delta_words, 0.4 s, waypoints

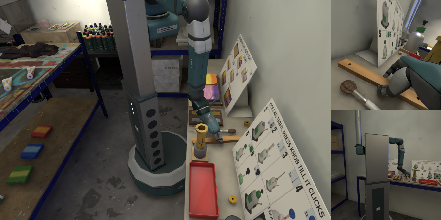R 211 718 642, 42 90 -9, 4 -12 -99, 14, tips 15 26 124, 15 67 125, 7 44 66. Base. Camera 735, -4 64 77, 100 6 0

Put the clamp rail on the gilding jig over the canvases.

R up 30 close 14t501507499i501493499m500501498 B499500500
